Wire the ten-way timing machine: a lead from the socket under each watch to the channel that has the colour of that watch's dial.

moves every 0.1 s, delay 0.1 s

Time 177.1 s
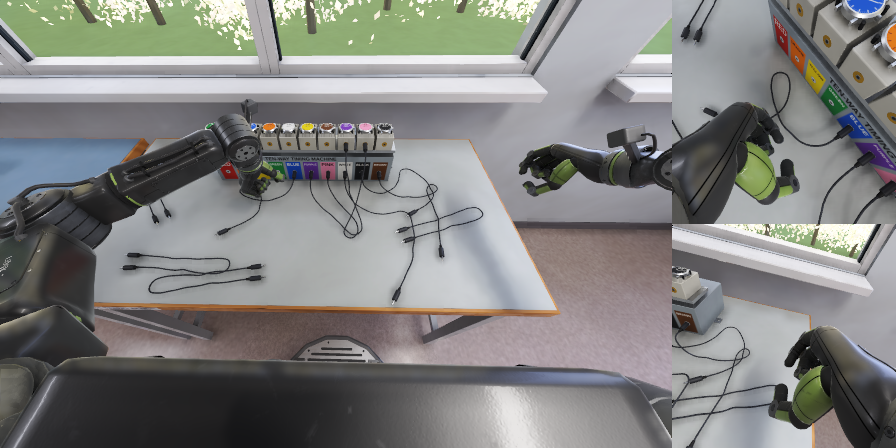C555 R606592343459590516519491598013t517527606i517567608m506543574r490540566l479539560e632551238 L458613364552581527586453479012t517472607i517434608m506457574r490460566l478460559e394570299 E501556

B521552500
B519547500
B515537500
B509523500
hold
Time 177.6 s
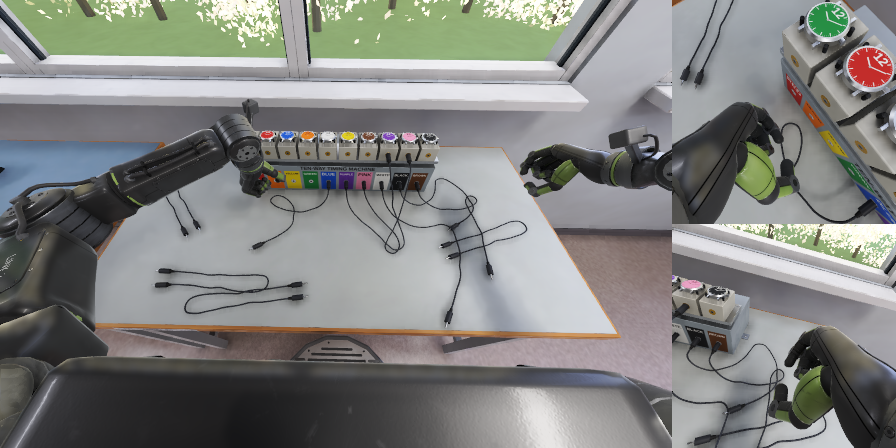C555 R608591342460590516519491598013t517527606i517567608m506543574r490540566l479539560e637551235 L461614363553581526585451479012t517472607i517434608m506457574r490460566l478460559e399570297 E501556

hold
hold
hold
hold
hold
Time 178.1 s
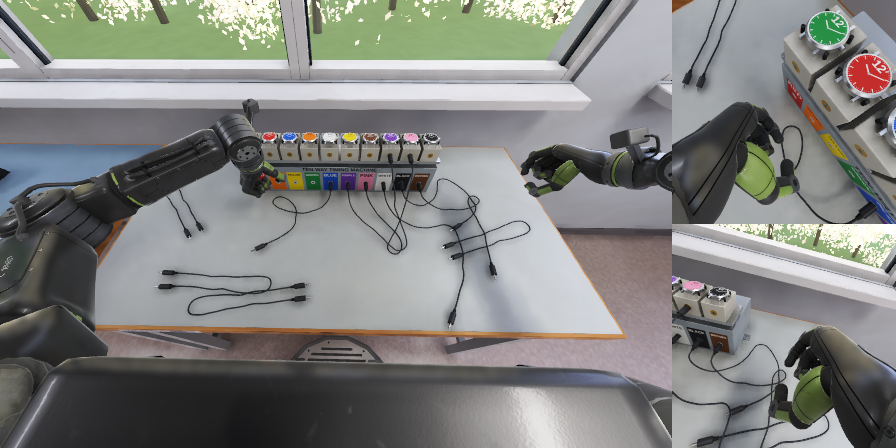C555 R607592343459590516519491598013t517527606i517567608m506543574r490540566l479539560e634551236 L460613364552581527585452479012t517472607i517434608m506457574r490460566l478460559e396570298 E501556

hold
hold
hold
hold
L496499498500502500500t499507500i499493500
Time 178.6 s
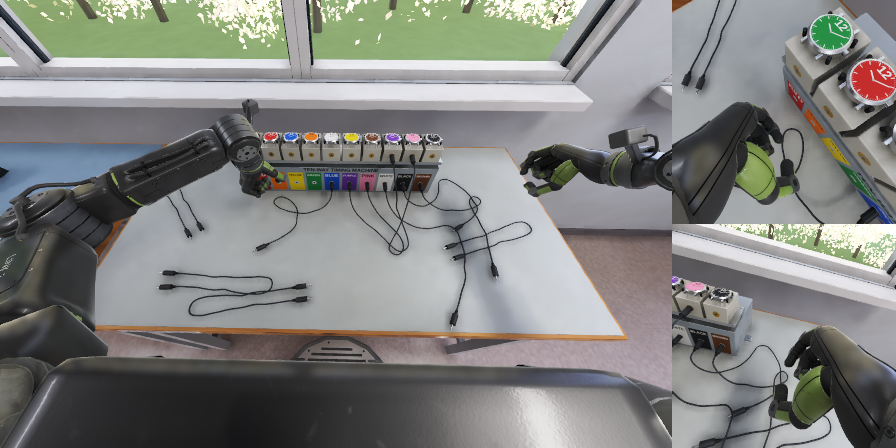C555 R607591343460590516519491598013t517527606i517567608m506543574r490540566l479539560e635551236 L460613363552581526585452479012t517472607i517434608m506457574r490460566l478460559e397570298 E501556

L490499497500505501500t498515506i498482509
L483498494501509502500t497517509
L479497492502512502500
L474496490502516502500
L471496489502518503500
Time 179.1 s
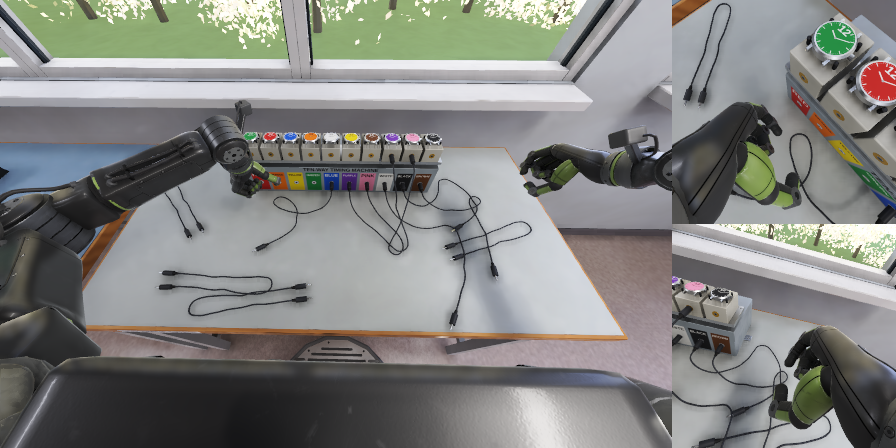C555 R607591343460590516519491598013t517527606i517567608m506543574r490540566l479539560e635551236 L454613361553582521583455468037t515489615i515416616m506457574r490460566l478460559e392569293 E501556

L470497489502519503500
L471497489502519503500t501500500
L471498490503519503500
L472498490503519503500
L473499490503519502500
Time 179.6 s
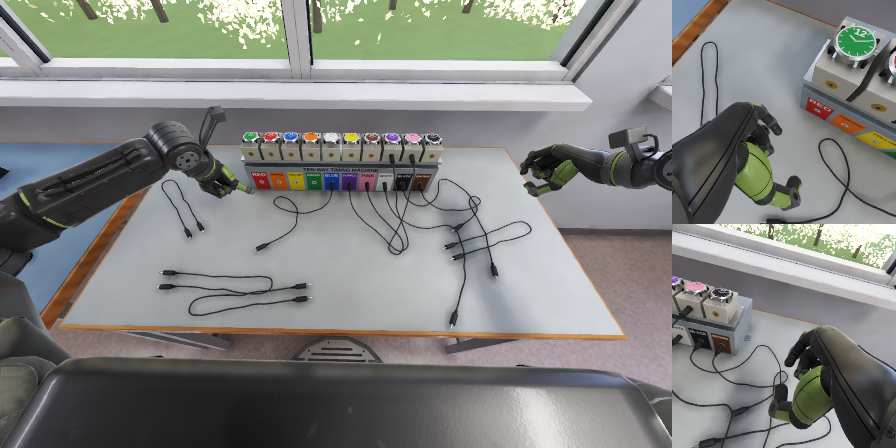C555 R607591343460590516519491598013t517527606i517567608m506543574r490540566l479539560e635551236 L439612356553585506570461440039t515490616i515416617m506457574r490460566l478460559e380565279 E501556

L474499490503519502500
L474499490504519502500
L475499491504520502500
L476500491504520502500
L477501491504519501500
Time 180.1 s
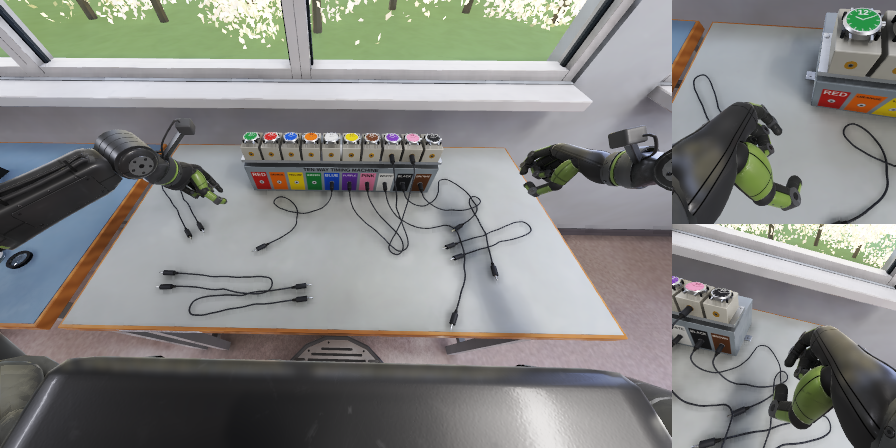C555 R607591343460590516519491598013t517527606i517567608m506543574r490540566l479539560e635551236 L425612351549587494545468417039t515490616i515416617m506457574r490460566l478460559e373561266 E501556

L478502491504519501500
L478502492504519501500
L479502492504519500500
L479502491505520500500
L480502492505520500500
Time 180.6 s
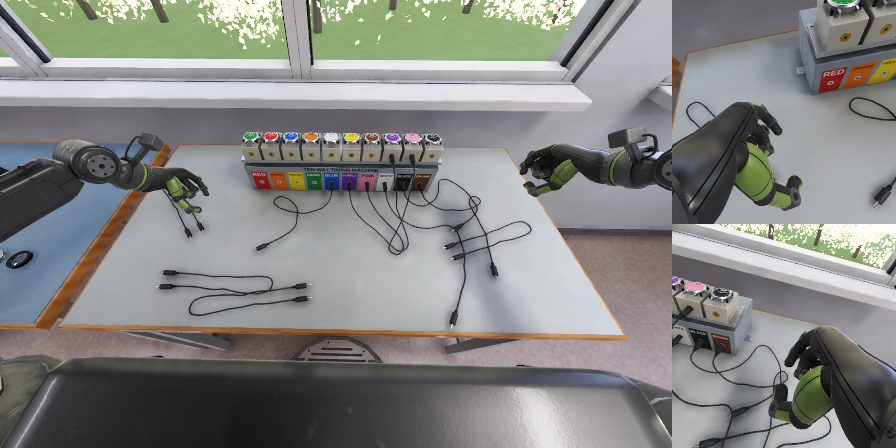C555 R607591343460590516519491598013t517527606i517567608m506543574r490540566l479539560e636551236 L413614346544589484514475404039t515490616i515416617m506457574r490460566l478460559e370558258 E501556

L481503492504519500500
L482504492504519499500
L483504492504519499500
L484504493505520499500
L484505494504520499500
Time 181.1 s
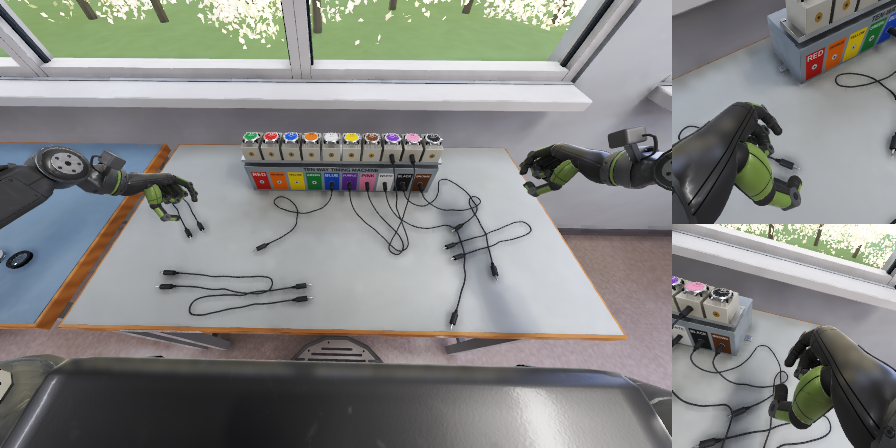C555 R607591343460590516519491598013t517527606i517567608m506543574r490540566l479539560e636551236 L403616342537590477479483404039t515490616i515416617m506457574r490460566l478460559e369558256 E501556

L485506494504519498500
L486506494504519498500e503504512
L486506493504520498500
L487506494504520498500
L488508495503519497500
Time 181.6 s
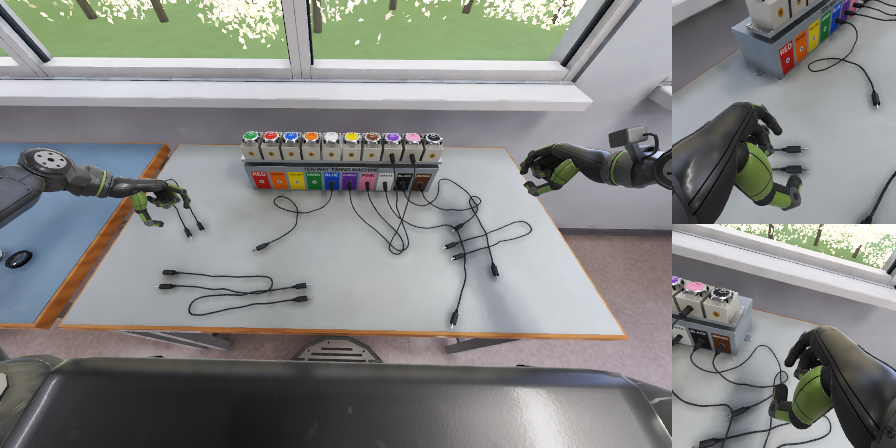C555 R607591343460590516519491598013t517527606i517567608m506543574r490540566l479539560e636551236 L395619339531591471446492416039t515490616i515416617m506457574r490460566l478460559e371560261 E501556

L489510495502517497500
L491513496502515498500
L494515496502511498500
L496513497501507499500
L498510498
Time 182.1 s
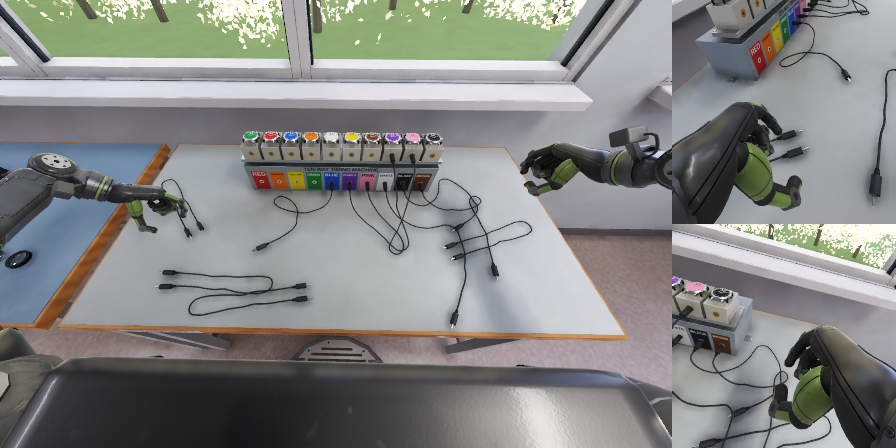C555 R607591343460590516519491598013t517527606i517567608m506543574r490540566l479539560e636551236 L389625337526591467424498435039t515490616i515416617m506457574r490460566l478460559e375566270 E501556

L499505499
hold
hold
L501499499
hold
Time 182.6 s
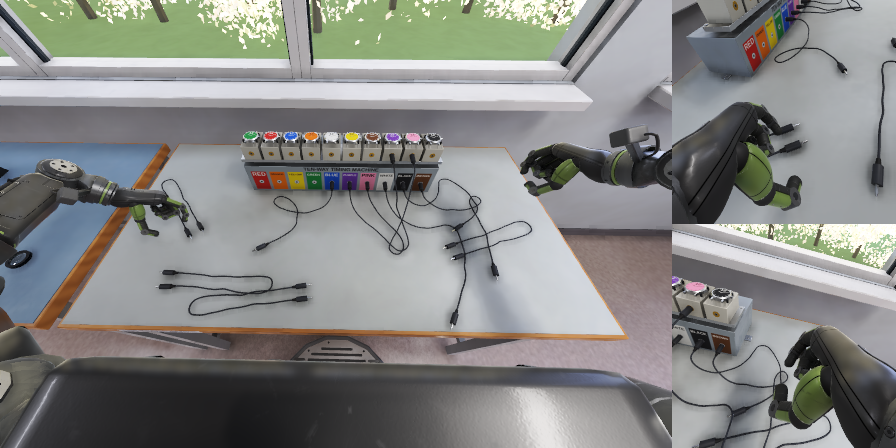C555 R607591343460590516519491598013t517527606i517567608m506543574r490540566l479539560e636551236 L389629337526591466422498437039t515490616i515416617m506457574r490460566l478460559e376568271 E501556

hold
L500500499
L500501498
L501502498
L502503497
L502504497
